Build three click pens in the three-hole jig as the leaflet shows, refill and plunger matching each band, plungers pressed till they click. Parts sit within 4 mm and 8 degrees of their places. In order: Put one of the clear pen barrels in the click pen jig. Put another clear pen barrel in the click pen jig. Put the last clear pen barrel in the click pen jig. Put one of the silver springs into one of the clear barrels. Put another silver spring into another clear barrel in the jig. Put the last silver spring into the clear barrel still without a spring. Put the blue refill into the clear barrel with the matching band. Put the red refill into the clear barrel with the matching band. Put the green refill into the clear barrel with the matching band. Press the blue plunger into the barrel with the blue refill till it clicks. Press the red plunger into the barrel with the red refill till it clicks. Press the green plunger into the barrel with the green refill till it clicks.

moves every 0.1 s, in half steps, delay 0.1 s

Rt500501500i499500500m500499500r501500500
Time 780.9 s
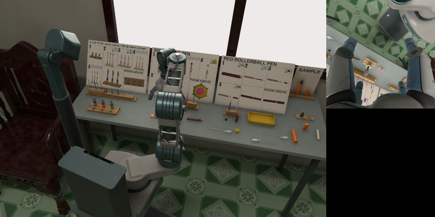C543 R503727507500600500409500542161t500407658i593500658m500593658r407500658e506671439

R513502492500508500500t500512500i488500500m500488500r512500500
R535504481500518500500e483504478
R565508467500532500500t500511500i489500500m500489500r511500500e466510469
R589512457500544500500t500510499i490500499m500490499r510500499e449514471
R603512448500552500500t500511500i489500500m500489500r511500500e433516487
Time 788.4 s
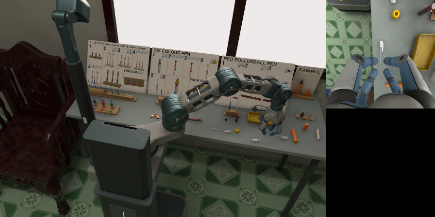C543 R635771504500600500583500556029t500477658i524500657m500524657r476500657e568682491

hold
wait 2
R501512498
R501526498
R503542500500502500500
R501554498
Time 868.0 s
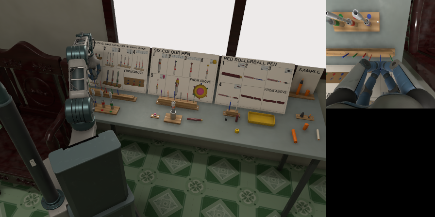C543 R388758604500600500446500584000t500493657i507500658m500509658r491500658e397679534

R502400487
R505404469
R509414450
R512434428
R515454413
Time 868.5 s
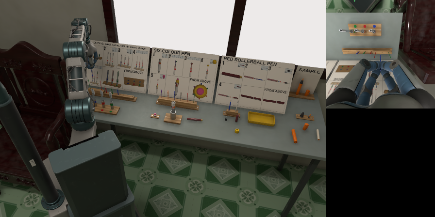C543 R389733596500600501446500584000t500493657i507500658m500509658r491500658e399668526

R516476408
R514492414
R511500436
R506502460
R504504481
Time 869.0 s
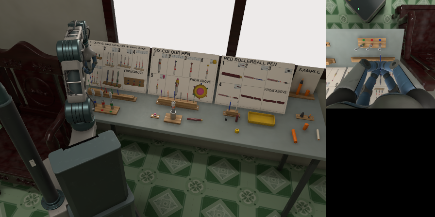C543 R392729575500600501446499584000t500493657i507500658m500509658r491500658e402655505

hold
R500500500m499479488r520501488
hold
Rt500511494i481501489m499479488r520501488
R498502499i481501488m499479487r520501488
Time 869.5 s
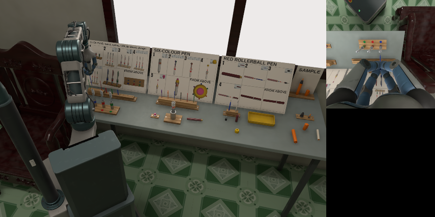C543 R393729574500600500446500584000t500493657i507500658m500508658r491500658e402654503

R498508499
R496514495i482501488m499479487r520501488
R497522493i482501489m499479487r520501488
R496530495i482501489m499479487r520501488
R498538499i482501489m498479487r520501488
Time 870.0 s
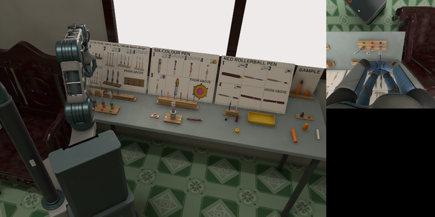C543 R392733573500600500446500584000t500492657i507500658m500508658r490500658e402654503

R500544500i482501489m498479487r520501488
R501548498i482501489m498479487r520501488
R501550498i482501489m498479487r520501488
R500548500i482501489m498479487r520501488
R500546500t499512494i482501489m498479487r521501488
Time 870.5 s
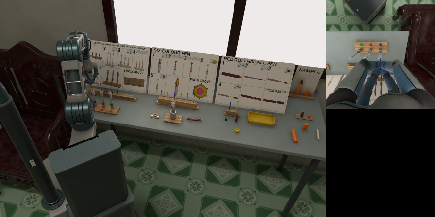C543 R392746572500600500446500584000t500492657i507500658m500508658r490500658e401655505

R500544500t499512494i482501489m498479487r521501488
R500532500i482501489m498479487r521501488
R500520500t499512493i482501489m498479487r521501487
R500508500t499512493i482501489m498479487r521501487
Rt499512493i482501489m498479487r521501487
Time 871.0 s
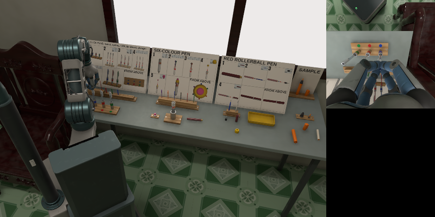C543 R392755572500600500446500584000t500492658i507500658m500508658r490500658e401657509

R500500500i482501489m498479487r521501487
Ri482501489m498479487r521501487
Rt499509495i486501492m498484490r516501490
R500502500t500503498i495500497m499494497r506500497
Rt500499500i501500500m500501500r499500500
R500500500t500497500i503500500m500503500r497500500
R500494500t500495500i505500500m500505500r495500500
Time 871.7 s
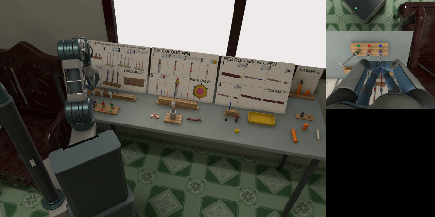C543 R392755573500600500446500584000t500491658i508500658m500509659r490500659e401657509

R500476503t500491499i510500499m500509499r491500499
R502462511t500493499i508500499m500507499r494500499
R509470546i505500499m500504499r497500499
R517488580t500499500
R520510597r501500500
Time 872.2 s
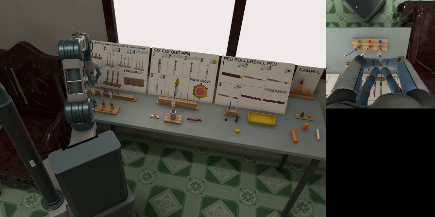C543 R393749579500600500446500584017t500482657i517500657m500517658r482500658e401657510

R518524596
R514540584t500501500
R513556568
R510564541
R504560515t500504500i496500500m500495500r505500500
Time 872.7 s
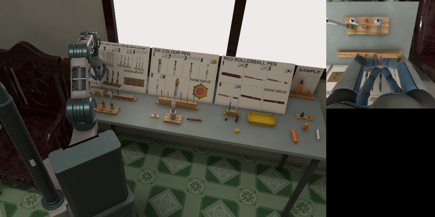C543 R397758601500600499446501584016t500483657i517500657m500517658r483500658e403673531

R499544502t500504500
R498528499t500505500i496500500m500495500r505500500
R500512500t500505500i496500500m500495500r506500500
Rt500505500i496500500m500495500r505500500
Rt500505500i495500500m500494500r506500500
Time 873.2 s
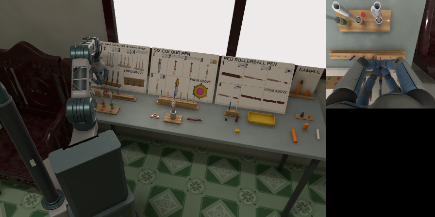C543 R397767602500600500446500584005t500488658i513500657m500512658r488500658e403678534

Rt500506499i495500500m500494499r506500499
Ri494500499
R500500500i495500498m500494497r505500497
Rt500506496i490500494m500488493r511500493
Rt500510493i485500490m500482489r516500489
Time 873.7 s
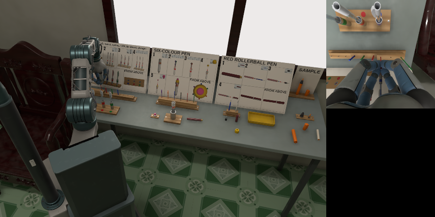C543 R397767602500600500446500584000t500491658i511500659m500510659r492500658e403677534

R500498500t500511493i483500489m500481488r517500489
R500488500
R500470500i482500489r516500491
R500444500t500511494
R500420500i481500489m500481489
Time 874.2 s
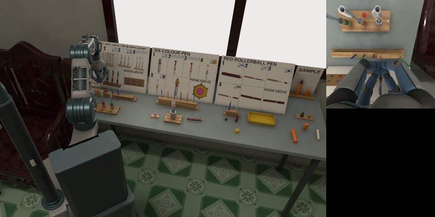C543 R397764602500600500446500584000t500492657i510500658m500508658r494500657e403676533

R502404494r517500490
R503398485
R509402467m500481488
R515414447
R521436425
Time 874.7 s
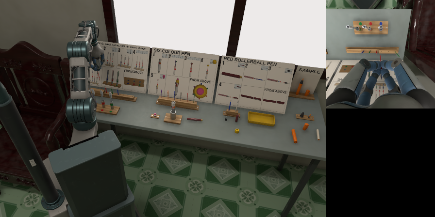C543 R399737597500600500446500584000t500492657i510500658m500508658r494500657e403668526

R525458410
R524480407
R524494414
R518502437
R512504459
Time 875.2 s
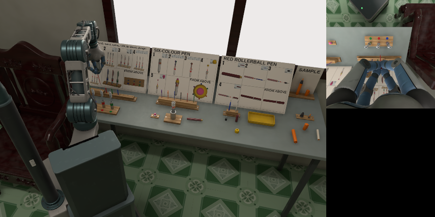C543 R405729574500600501446499584000t500492657i510500658m500508658r494500657e407654504

R505504482
R502502494
hold
hold
R498502499
R498506496
